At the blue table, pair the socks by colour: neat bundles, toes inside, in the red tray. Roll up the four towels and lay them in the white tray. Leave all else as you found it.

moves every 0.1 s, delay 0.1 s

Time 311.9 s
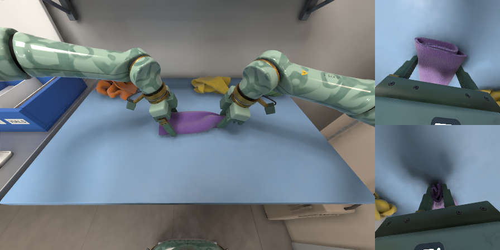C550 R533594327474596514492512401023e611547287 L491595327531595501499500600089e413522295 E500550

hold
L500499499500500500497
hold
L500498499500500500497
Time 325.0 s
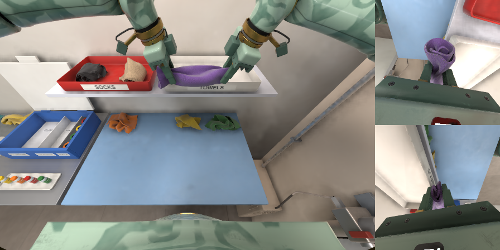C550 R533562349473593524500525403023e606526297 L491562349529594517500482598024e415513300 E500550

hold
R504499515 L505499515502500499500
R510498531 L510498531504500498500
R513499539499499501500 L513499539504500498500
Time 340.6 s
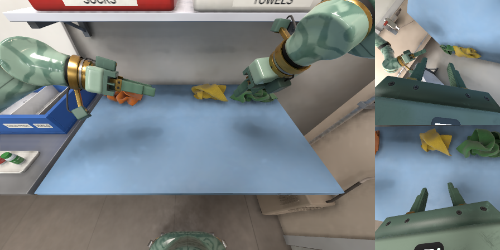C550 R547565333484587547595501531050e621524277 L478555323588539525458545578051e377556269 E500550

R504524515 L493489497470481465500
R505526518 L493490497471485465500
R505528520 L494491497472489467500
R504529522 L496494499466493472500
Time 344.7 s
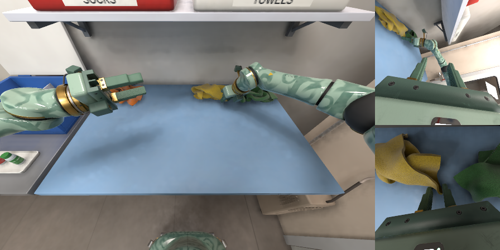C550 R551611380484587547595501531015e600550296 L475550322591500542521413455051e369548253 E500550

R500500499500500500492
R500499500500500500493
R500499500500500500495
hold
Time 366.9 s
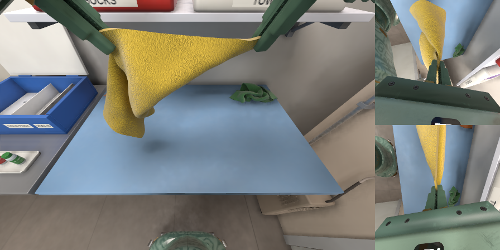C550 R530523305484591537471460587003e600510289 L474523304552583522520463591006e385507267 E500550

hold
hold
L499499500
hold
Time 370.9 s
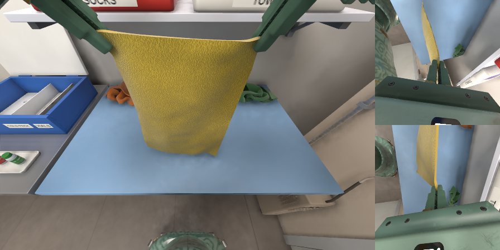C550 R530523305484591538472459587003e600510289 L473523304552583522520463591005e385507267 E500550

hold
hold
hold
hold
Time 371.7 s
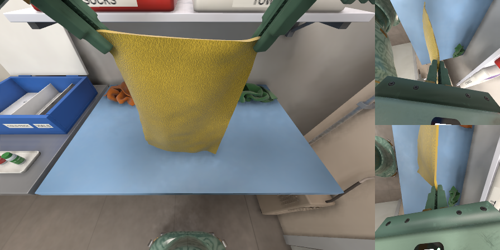C550 R530523305484591538472459587003e600510289 L473523304552583522520463591005e385507267 E500550

hold
hold
R499505504501501500500 L503505504500500500490
R499511510 L506511511
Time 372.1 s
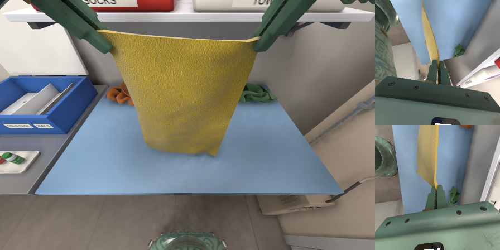C550 R530523305484591538472459587003e600510289 L473523304552583523520463591005e385507267 E500550

R499520517502501500500 L505520517501499500500
R500528522503500500500 L502528521503497499500
R500535524504500500500 L499535524504496498500
R500540525504501501500 L499540526504496498500
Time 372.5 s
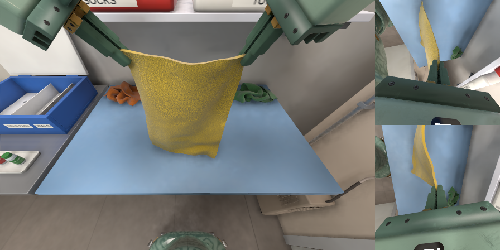C550 R529531311485590540472457586003e600516291 L475531311551582525518461590003e385511270 E500550

R500543525504501501500 L500543526504496498500
R500543525505501500500 L500544525505496498500
R500543524505501500500 L499544524505496498500
R500543524504501500500 L499543524505496498500
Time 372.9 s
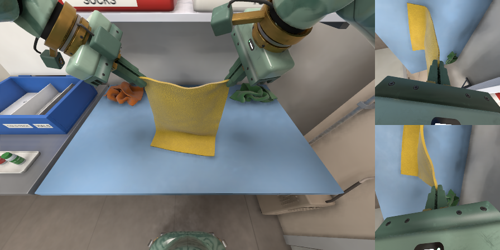C550 R529551323485587546473451583003e603530294 L475551323552579533512455589003e383521274 E500550

R500543525504501500500 L499543526504496498500
R500543526505501500500e504525499 L499543527504496498500
R500542527505501500500e504523498 L499543527505497498500
R501542527504501500500e503520498 L500542527505497498500
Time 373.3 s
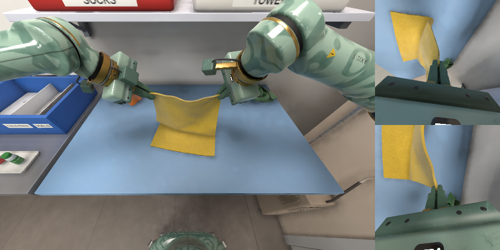C550 R529570334485585551474447581003e605542294 L475570334552576539506450587003e383531277 E500550

R500541527e501518498 L500542527
R500541528e497520500 L499541529501498499500
R500538532 L499538533
R500535537 L499535537
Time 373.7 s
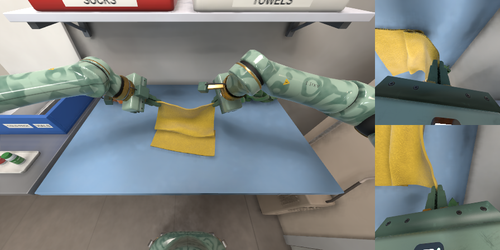C550 R529588346486584553475445580003e604550294 L475587346553574543504448585003e386541281 E500550

R501531539 L500532540
R500529540 L499529541
R500526542 L499526542e524514517
R500522543 L499523543
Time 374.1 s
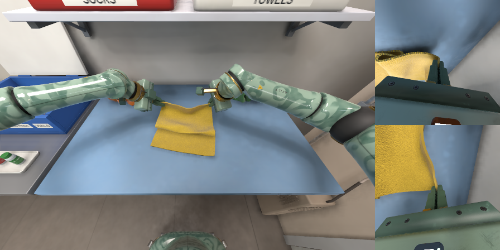C550 R529601362486584552475446580003e599559295 L475601362553574542504448586003e393549288 E500550

R501516536 L499516537
R500510527 L500510528
R500503514 L499504515
hold
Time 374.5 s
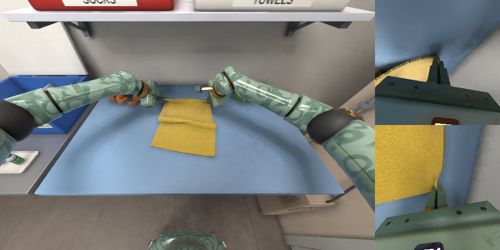C550 R529608376486584553475445580003e590563298 L475608376553574542504448586003e404555294 E500550

R500498500
L500499500
L500499500501500500500
hold
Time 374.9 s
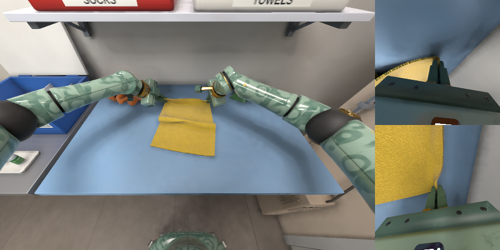C550 R529608377486583553475445580003e589564298 L474608376552574543504448585003e405555295 E500550

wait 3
L500499500
hold
L501499500
hold
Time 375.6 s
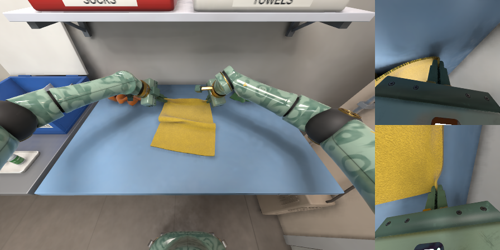C550 R529608377486583553475445580003e589563298 L474608376552573543504447585003e405555295 E500550

L500499500
hold
R500499500500500500521 L500499500500500500521
L500499499
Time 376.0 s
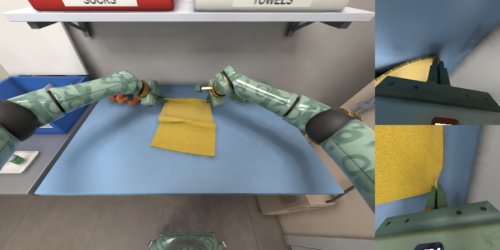C550 R529608377486583553475445580008e589563298 L475608377552573543504447585008e405555295 E500550

L500499499
R500499499
R501496500501500500504 L499496500500500500504
R502491501 L498491501
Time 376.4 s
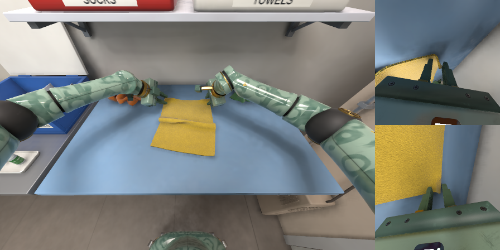C550 R529608377485583553475445580024e589563298 L475608377552573543504447585024e405555295 E500550

R504481496500500500504 L493482497500500500504
R505471487 L486473489
R505469482501500503503 L487472483499500498503
R502475483503501508500 L494481481497502496500
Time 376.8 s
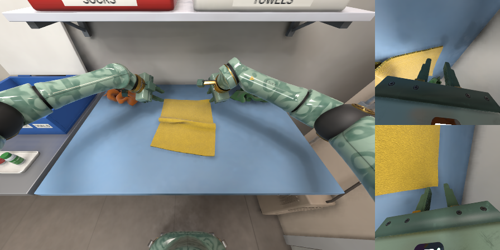C550 R531599374485583554475444579035e592560298 L471599374552573543503447585035e401552293 E500550

R501481486505501513505 L501489481495503494504
R500481485506501516500 L503490479493504493500
R500478481506501519505e526511481 L503488475492504492506
R499476479506501521500 L503488472491504491500
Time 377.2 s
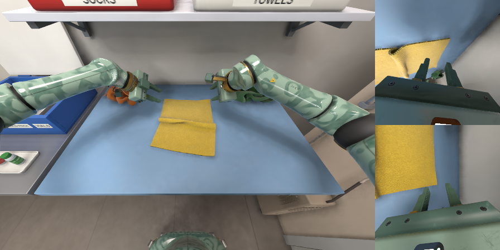C550 R531590367471574560488435575045e602562292 L471594366560571535502454589045e395550289 E500550

R499477478505501523506 L504490470491505490506
R499478478505500524500 L504492469490506490500e488501489
R499479477505499525506 L504495468489506490505
R499481476505498526500 L504498467488506490500
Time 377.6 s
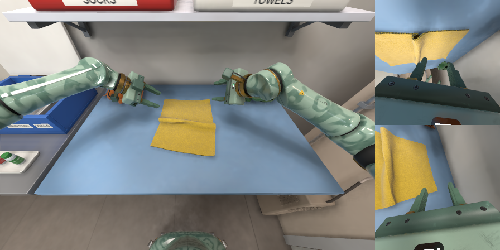C550 R530581358449556566512429570057e613568282 L472590353572566522503466594056e390550285 E500550

R499484476504498526506 L504502467488506490506
R499486476503497526500e515519467 L504505468489506491500
R499489477503496525505 L504509468489506491506
R500491477503495524500 L504511469489506491500
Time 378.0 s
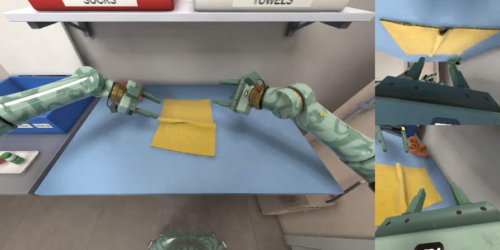C550 R530574348431530566535435567068e620577269 L474591340581558505507481598068e386554280 E500550

R500493479502495523504 L504512471490506492504
R499495481502494521500 L504513474490505494500
R499496483501494518503e511493486 L503512477491505495503
R500498486501495515500e508496489 L502511481493504495500e500514495
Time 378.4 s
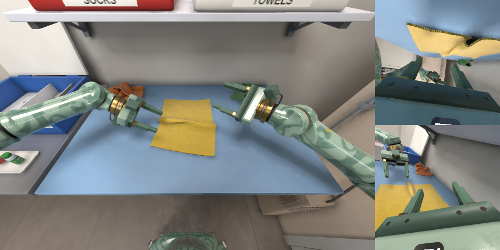C550 R529571339420506560549446569075e623582258 L476597328587548491513495599075e384559277 E500550

R501498490501497511500e500508490 L501508486495503496500e500514495
R500499495500499506500
L500500498
hold
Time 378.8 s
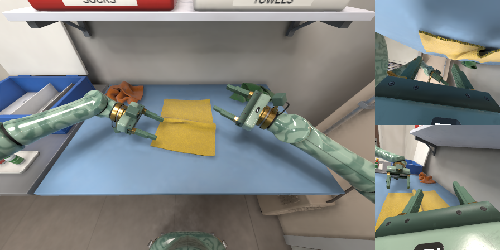C550 R530570336418495557553453571075e625583253 L476599323589544485516500599075e384564275 E500550

L500500499
hold
R499499500499499501500
R499498499498499502500
R499498499496499504500e500498501
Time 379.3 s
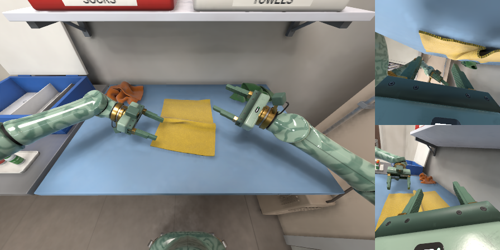C550 R529570336418494557553454571075e625584253 L476599323589544485516500599075e384564275 E500550

R498497499494499506500
R497495499492498508500e500497503
R496494498490498510500e501497504
R497494499488498512500e501496504
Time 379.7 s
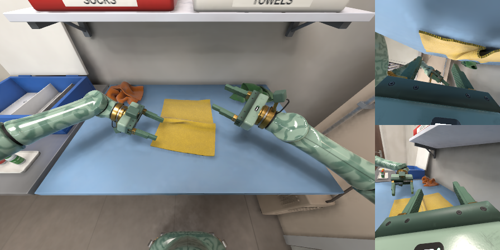C550 R528569336417492556555465576075e624583254 L476599323589544485516500599075e384564275 E500550

R497494499485497513500
R497494501483497514500
R497495501481498515500
R498495503480498516500
